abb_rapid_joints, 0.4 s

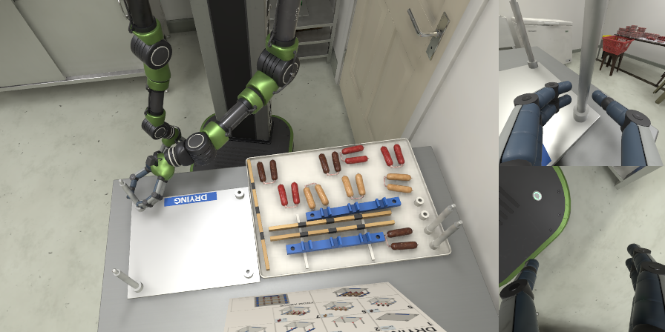R joints 38 -4 28 -1 -54 -1, 146 -273 412, 14 -10 -99, 81 -57 17, 126, tips 0 -75 146, 12 74 147, -12 74 147. L joints -35 3 82 76 -36 18, 559 -173 847, 84 -48 -27, -50 -87 -1, 29, tips 0 24 146, 12 -23 147, -12 -22 147. Torso joints 607. Base. Camera 959 276 1820, -49 -13 -87, -15 99 -6
T_ROB_R: MoveAbsJ [37.6,-4.1,27.9,-1.4,-54.0,-1.4], vmax, fine, tool0;
T_ROB_R: g_MoveTo 126.1;
T_ROB_R: Set_thumb [0.0,-74.9,145.6];
T_ROB_R: Set_index [11.5,73.7,146.7];
T_ROB_R: Set_middle [-11.5,73.7,146.7];
T_ROB_L: MoveAbsJ [-34.7,3.3,81.6,75.9,-36.4,18.3], vmax, fine, tool0;
T_ROB_L: g_MoveTo 29.4;
T_ROB_L: Set_thumb [0.0,23.9,145.6];
T_ROB_L: Set_index [11.5,-22.8,146.6];
T_ROB_L: Set_middle [-11.5,-22.4,147.0];
Set_torso [607.2];
Set_base [0.0,0.0,0.0];

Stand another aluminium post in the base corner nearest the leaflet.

T_ROB_R: MoveAbsJ [37.6,-4.1,28.0,-1.4,-54.0,-1.4], vmax, fine, tool0;
T_ROB_R: Set_thumb [0.0,-74.8,145.6];
T_ROB_R: Set_index [11.5,73.6,146.8];
T_ROB_R: Set_middle [-11.5,73.6,146.8];
T_ROB_L: MoveAbsJ [-31.9,-5.6,93.6,72.8,-39.9,21.9], vmax, fine, tool0;
T_ROB_L: g_MoveTo 29.5;
T_ROB_L: Set_thumb [0.0,23.6,145.5];
T_ROB_L: Set_index [11.5,-22.7,146.5];
T_ROB_L: Set_middle [-11.5,-22.1,146.9];
Set_base [-0.1,-0.2,0.0];
